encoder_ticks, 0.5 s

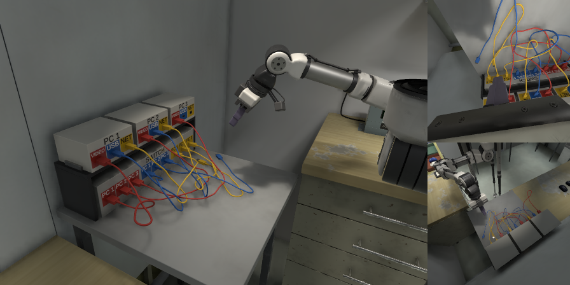R joints 87 87 -75 121 85 -76 18, 708 -166 194, 48 13 -87, -26 97 0, 0. Torso joints 625. Base. Camera 250 507 502, 56 -71 -43, -77 -63 3
3039,3035,1195,3420,3019,1181,2258,0,625,0,0,2048

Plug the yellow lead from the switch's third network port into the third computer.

2940,3059,1153,3325,2931,1189,2410,0,626,0,0,2048
